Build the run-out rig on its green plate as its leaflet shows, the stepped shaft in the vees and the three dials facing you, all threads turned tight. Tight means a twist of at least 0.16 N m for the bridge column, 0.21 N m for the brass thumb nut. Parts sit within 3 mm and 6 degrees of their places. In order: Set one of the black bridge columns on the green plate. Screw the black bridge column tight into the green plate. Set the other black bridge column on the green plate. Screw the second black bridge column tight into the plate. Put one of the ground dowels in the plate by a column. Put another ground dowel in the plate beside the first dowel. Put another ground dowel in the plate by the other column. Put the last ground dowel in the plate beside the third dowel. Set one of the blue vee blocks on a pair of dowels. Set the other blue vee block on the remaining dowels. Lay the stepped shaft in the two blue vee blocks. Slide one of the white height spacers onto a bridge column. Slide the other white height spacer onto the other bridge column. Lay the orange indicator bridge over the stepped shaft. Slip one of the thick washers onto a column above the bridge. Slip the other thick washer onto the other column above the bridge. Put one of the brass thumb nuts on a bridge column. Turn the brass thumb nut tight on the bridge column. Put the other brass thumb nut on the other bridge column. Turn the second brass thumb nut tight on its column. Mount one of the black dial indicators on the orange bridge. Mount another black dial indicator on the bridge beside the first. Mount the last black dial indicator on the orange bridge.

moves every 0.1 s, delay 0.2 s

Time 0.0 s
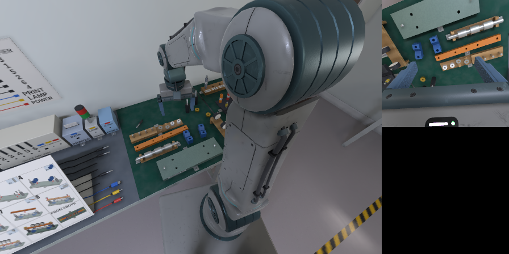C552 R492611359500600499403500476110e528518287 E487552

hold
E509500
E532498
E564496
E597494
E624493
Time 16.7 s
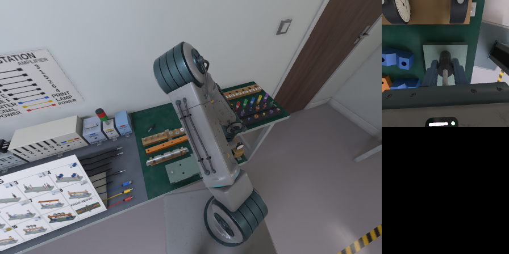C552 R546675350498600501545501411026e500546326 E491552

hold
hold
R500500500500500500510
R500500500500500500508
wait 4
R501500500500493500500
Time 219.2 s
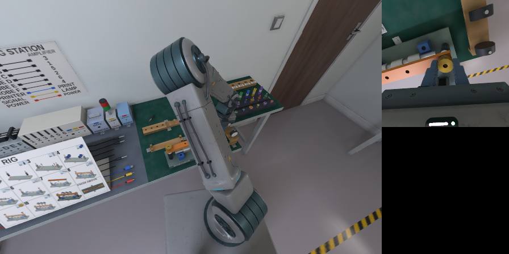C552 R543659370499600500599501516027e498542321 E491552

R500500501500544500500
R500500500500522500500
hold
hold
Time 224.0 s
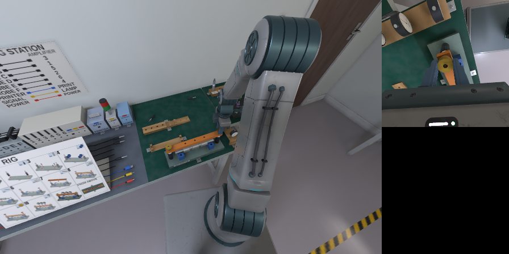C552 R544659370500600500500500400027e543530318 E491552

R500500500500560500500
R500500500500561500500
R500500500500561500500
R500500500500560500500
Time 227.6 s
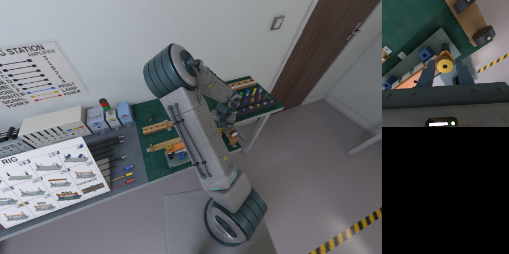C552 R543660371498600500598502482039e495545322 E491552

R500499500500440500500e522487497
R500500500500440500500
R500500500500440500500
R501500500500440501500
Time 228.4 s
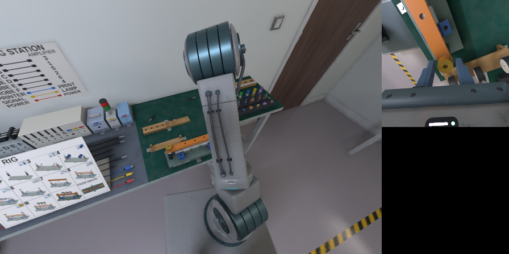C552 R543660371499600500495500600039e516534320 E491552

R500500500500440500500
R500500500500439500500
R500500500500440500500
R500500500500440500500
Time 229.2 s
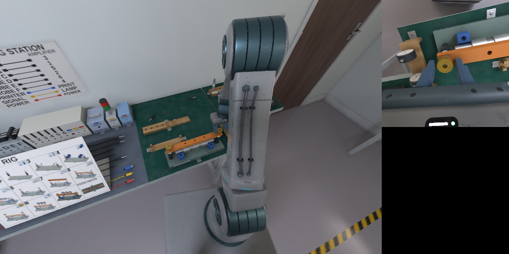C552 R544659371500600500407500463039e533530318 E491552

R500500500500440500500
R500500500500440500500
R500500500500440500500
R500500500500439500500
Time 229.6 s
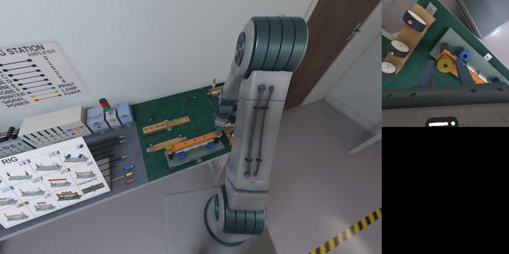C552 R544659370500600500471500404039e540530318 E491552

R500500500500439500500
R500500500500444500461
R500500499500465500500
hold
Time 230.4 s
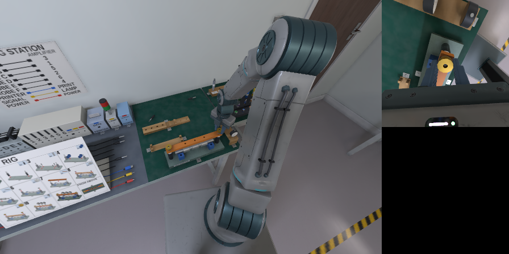C552 R544659370500600499572500430028e551531318 E491552

R500500500500558500500
R500500500500560500500
R500500500500560500500
R500500500500561500500
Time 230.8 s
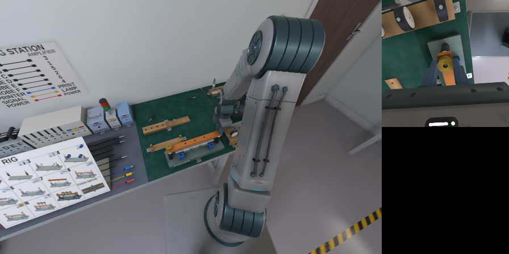C552 R544659370500600500512500401027e546530318 E491552

R500500500500561500500e479500502
R500500500500560500500
R500500500500560500500
R500500500500560500500
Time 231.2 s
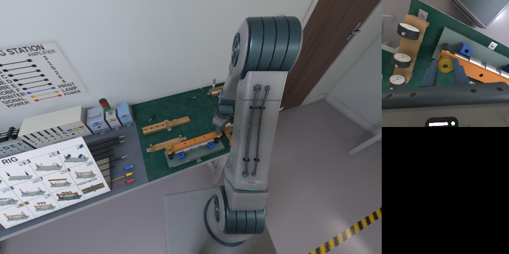C552 R544659370500600500429500429027e538530318 E491552

R500500500500560500500
R500500499500560500500
R500500499500561500500
R500500499500561500500
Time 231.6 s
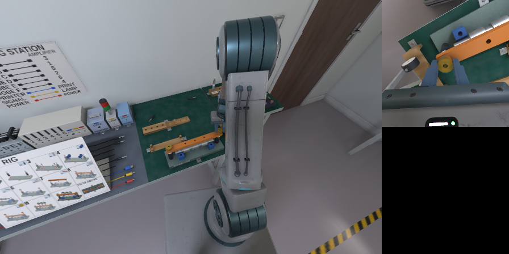C552 R544659371500600500400500499027e530531319 E491552

R500501499500560500500
R500501499500560500500
R499501500500560500500
R499501500500560500500
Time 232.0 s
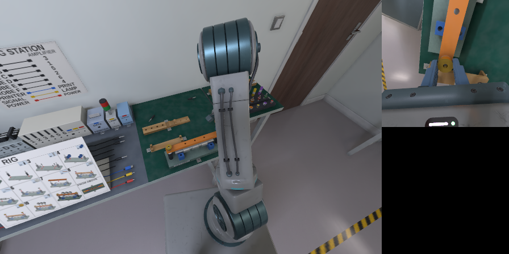C552 R544660371499600500446500584027e522532319 E491552

R499501500500560500500
R499501500500560500500e475511502
R500501500500560500500
R500501500500561500500
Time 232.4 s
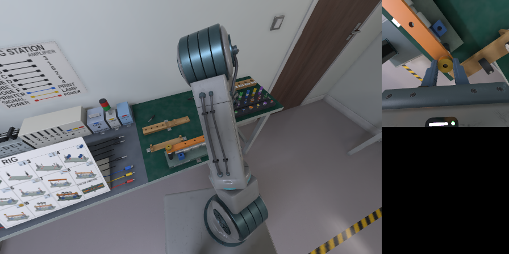C552 R543660371499600500532501595027e513535320 E491552

R500501500500561500500
R500501500500560500500
R500501500500560500500
R500501500500560500500
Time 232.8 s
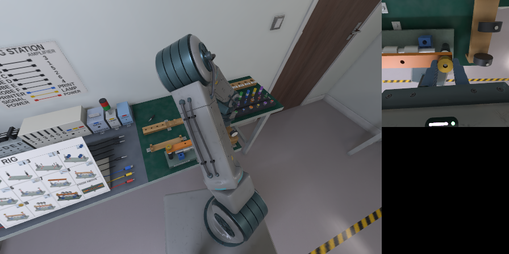C552 R543659371499600500594501534027e503540321 E491552

R500501500500560500500
R500501500500556500500
R500501500500536500500
R500501500500514500500
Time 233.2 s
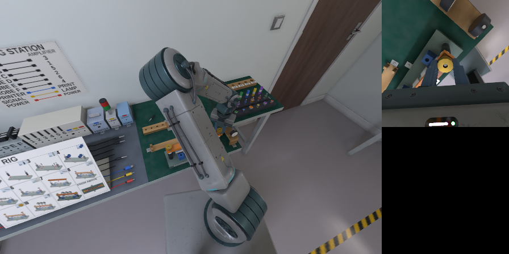C552 R543659371498600500586501449027e493547323 E491552

hold
hold
R500501500500501500512
hold
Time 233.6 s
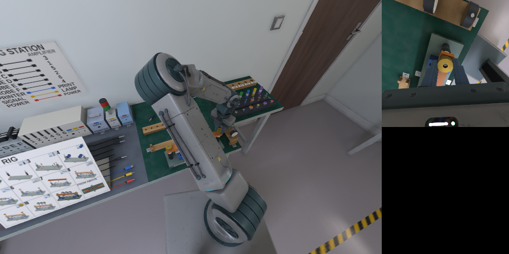C552 R543659371498600500573501432027e489550323 E491552

hold
hold
R501498500
R501487500500499500500e498496494
R500476500500496500497
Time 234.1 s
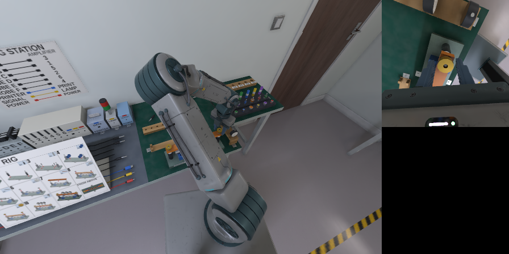C552 R543660371498600500573501431039e489550323 E491552

R501471500500486500500
R504471500500474500500
R506479501499463500500
R506489501499454500500
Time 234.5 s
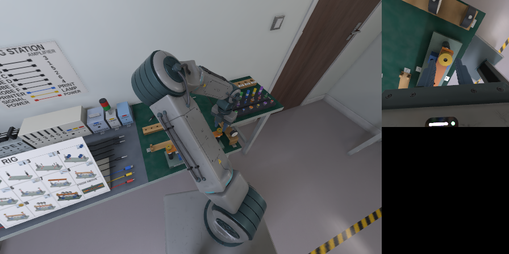C552 R543651371499600500579501438036e490546319 E491552

R506497502500450500500
R507500502500450500500
R507501501500450500500
R507502502500450500500
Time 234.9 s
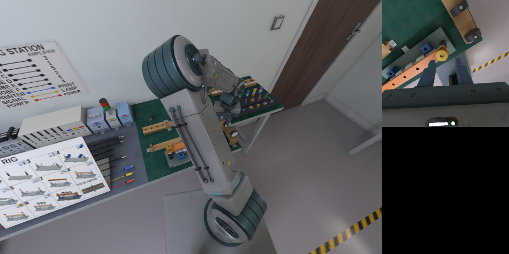C552 R546645371499600500600501497036e499537315 E491552

R507502502500450500500
R507502502500449500500
R507503501500449500500e520494501
R507503501500450500500e519495501
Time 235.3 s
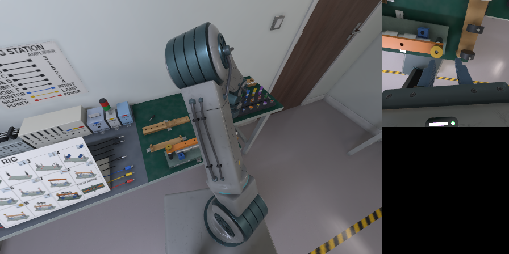C552 R549646372499600499575501566036e510533315 E491552

R506502501500450501500e519495501
R507502502500450501500
R507502502500450500500
R507502502500449500500
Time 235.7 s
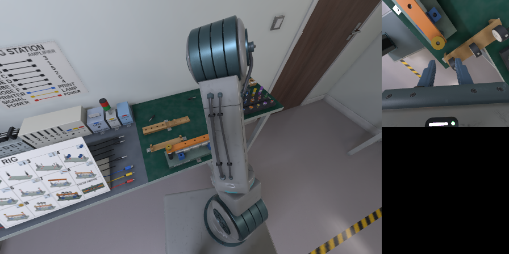C552 R552647372500600500519501598036e519530315 E491552

R507502501500449500500
R507503501500450500500
R507503501500450500500
R507502501500449500500
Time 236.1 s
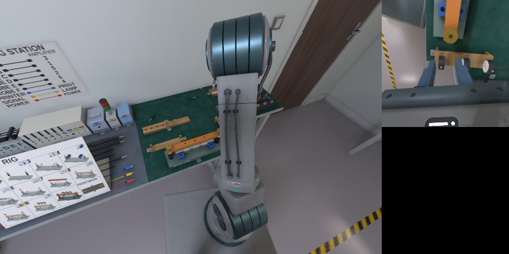C552 R555648373499600499439500579036e527529316 E491552

R507502502500449500500
R507502502500450500500
R507502502500450500500
R507502501500449500500
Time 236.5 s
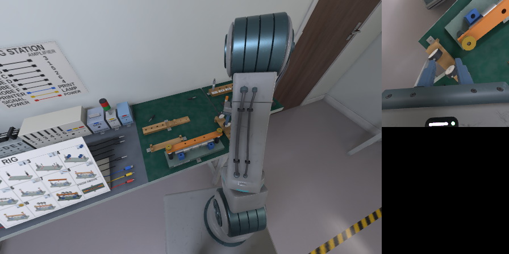C552 R558649374499600500401500516036e534529316 E491552

R507503501500449500500e513501500
R506503501500450500500e512501500
R506503501500450500500e514501500
R507502501500449500500e515501500
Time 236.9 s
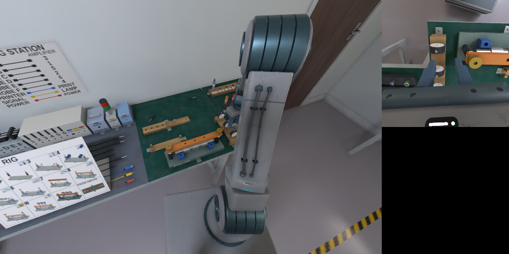C552 R561650374500600500412499452036e541529316 E491552

R507503502500449500500
R506504502500451500500
R506508501500454500500
R506513501501460500500
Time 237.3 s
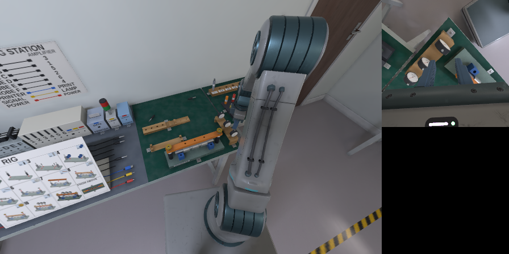C552 R564652375500600499477499403036e547529316 E491552

R504518501501473500500
R502518500500486500500
R500511500
R500504500
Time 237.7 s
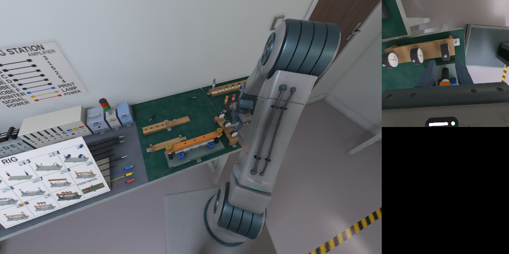C552 R566656375500600500530500405036e554532319 E491552

hold
R500500500500500500500
R500501500
R500508500
R500517500
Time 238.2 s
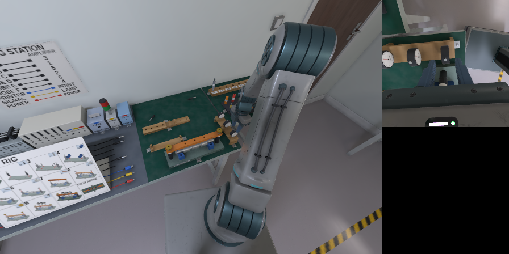C552 R567660375500600500537500407036e555533321 E491552

R500524500
R500526500
R500522500
R500516500
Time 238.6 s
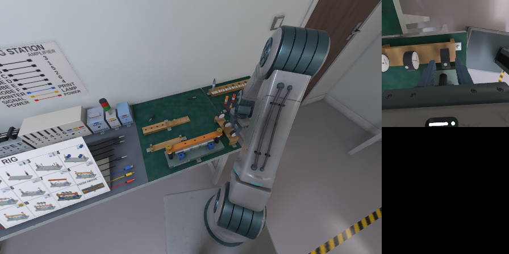C552 R567666375500600500537500407036e556536325 E491552

R500508500
R500503500500501500464
hold
hold
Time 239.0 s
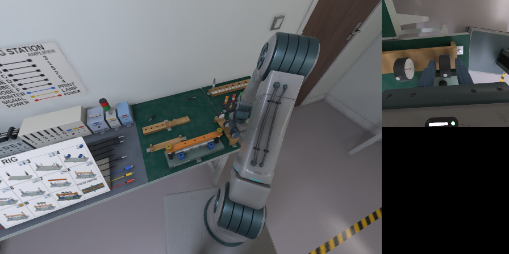C552 R567673375500600499537500407036e557540329 E491552

hold
R500498500
R500488500
R500475500
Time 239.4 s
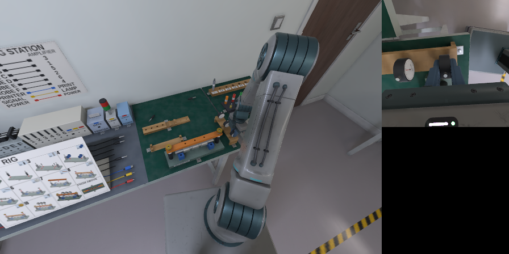C552 R567674375500600499537500407017e557541330 E491552

R499460500
R500448500e489475468
R500443499e487475465
R499444499
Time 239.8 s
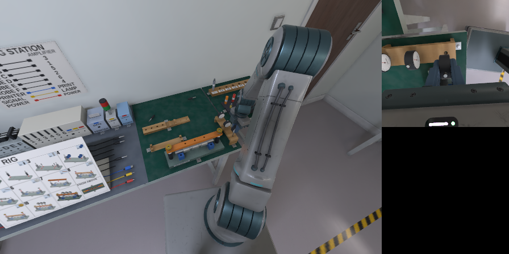C552 R567661375500600500537500407017e556535323 E491552

R491453497
R481464494
R464477488
R450487483
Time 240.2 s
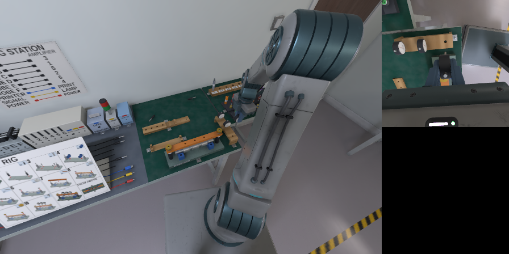C552 R564639374500600500537500407017e550526309 E491552

R443496481500499500500
R441503480
R441507480
R441507480
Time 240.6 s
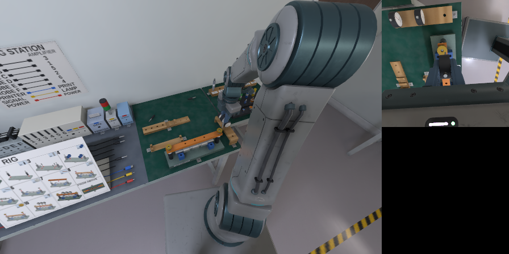C552 R543634367500600500537500407017e543521299 E491552

R441507480
R442508481
R447509482
R454510484
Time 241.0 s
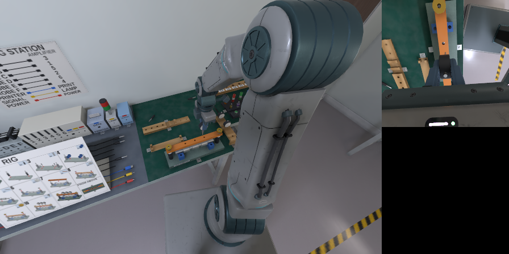C552 R517638359500600500537500407017e536520296 E491552

R467512489
R481513494
R493508498
hold
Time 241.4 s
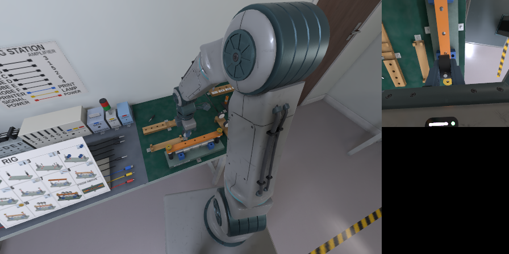C552 R500643353501600500537500407017e531521298 E491552

hold
R500500500
hold
R499502500
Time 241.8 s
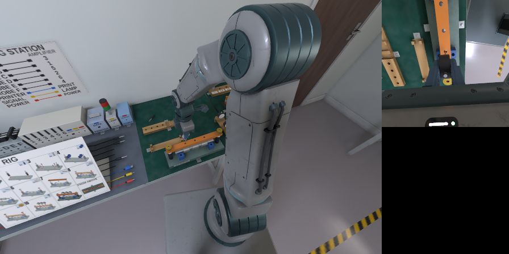C552 R499644353500600500537500407017e530522300 E491552

R499504499
R499505500
R500505500
R500505500
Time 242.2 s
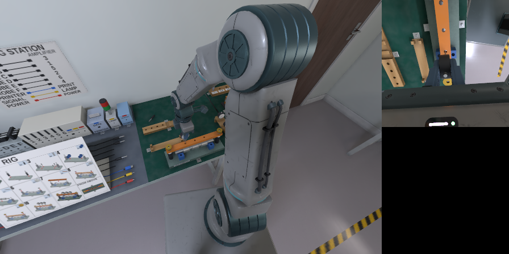C552 R499646352500600500537500407017e529522301 E491552

R500505499
R500505500
R500506500
R500506500
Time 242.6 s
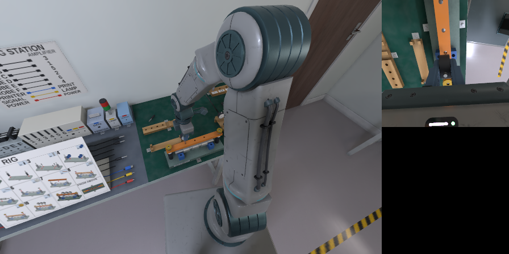C552 R499648352500600500537500407017e529523303 E491552

R501505500
R501505500
R500505500
R500505500
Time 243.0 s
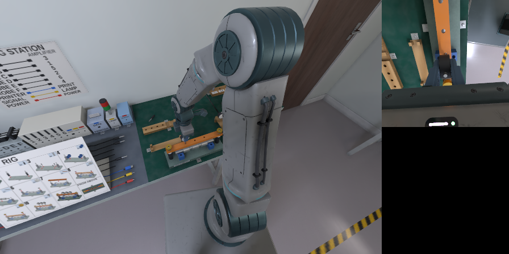C552 R499650353500600500537500407017e528524305 E491552

R500505500
R500505500
R500505500
R500506500
